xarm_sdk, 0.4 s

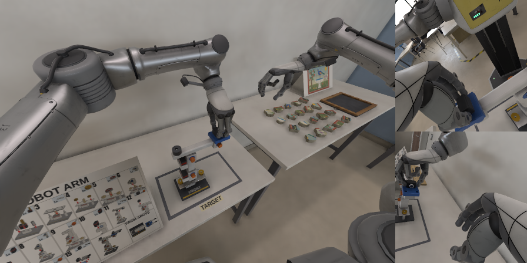R 622 -432 351, -9 26 -96, 50 85 18, 38, tips 14 23 134, 25 78 135, 7 77 136, -11 43 72. L 506 -169 296, -3 -4 -100, 97 25 -4, 30, tips 15 -28 134, 26 -74 135, 7 -75 136, -11 -46 60. Base. Camera 139 -21 633, 74 -15 -66, -20 -98 0
right.set_servo_cartesian([621.6, -432.3, 351.2, 169.6, -12.0, 152.0])
right.set_gripper_position(311)
right.move_thumb(14.1, 23.4, 133.8)
right.move_index(25.5, 77.7, 135.3)
right.move_middle(7.0, 77.4, 135.5)
right.move_ring(-10.6, 43.0, 71.6)
left.set_servo_cartesian([506.1, -169.1, 295.7, -177.6, 1.8, 104.8])
left.set_gripper_position(250)
left.move_thumb(14.8, -27.7, 134.4)
left.move_index(26.0, -74.3, 135.4)
left.move_middle(7.0, -74.5, 135.8)
left.move_ring(-10.8, -46.4, 60.0)
base.move(0.0, 0.0, 0.0)

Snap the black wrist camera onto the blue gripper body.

right.set_servo_cartesian([621.5, -432.3, 351.1, 169.6, -12.0, 151.9])
right.set_gripper_position(310)
right.move_thumb(14.2, 23.2, 133.8)
right.move_middle(7.0, 78.2, 135.5)
right.move_ring(-10.6, 43.0, 70.8)
left.set_servo_cartesian([506.1, -169.3, 296.9, -177.6, 1.9, 104.8])
left.set_gripper_position(316)
left.move_thumb(14.1, -22.5, 134.5)
left.move_index(26.0, -79.6, 135.5)
left.move_middle(7.1, -79.8, 135.9)
left.move_ring(-10.8, -45.9, 61.4)
base.move(0.2, 0.0, 0.0)
